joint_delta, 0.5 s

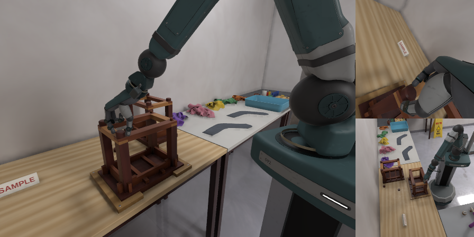R joints 42 17 122 3 -1, 451 -332 1049, 0 -2 -100, 76 -65 2, 23, tips 15 21 124, 15 74 125, 6 43 67. Torso joints 701. Base. Camera 495 201 1267, -40 -86 -33, -91 42 0

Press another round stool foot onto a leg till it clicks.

R501478487536499503t500497500i500501500m500500507 B500500500
